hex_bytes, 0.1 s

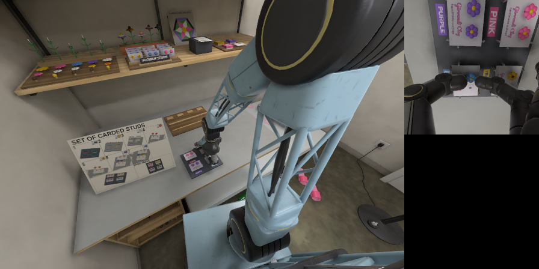R 39 678 459, -3 100 6, -45 -7 89, 12, tips 0 -19 158, 30 113 165, 0 15 160, -30 112 167. Base. Camera 1496, 0 72 69, 100 0 0

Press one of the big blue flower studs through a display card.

8017FE81B800800800FFF8008008008007E680D800800800800800800800800800
